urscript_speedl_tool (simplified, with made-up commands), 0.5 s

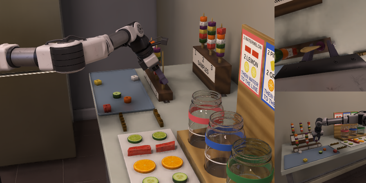R 80 565 1462, 50 86 9, 18 0 -98, 44. Base. Camera 643, -1 39 92, 100 4 0

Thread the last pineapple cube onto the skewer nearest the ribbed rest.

speedl(in_tool([-0.065, -0.011, -0.040, 0.03, 0.00, -0.05]), a=5)
rq_move(172)
set_base([0.000, 0.000, 0.000])
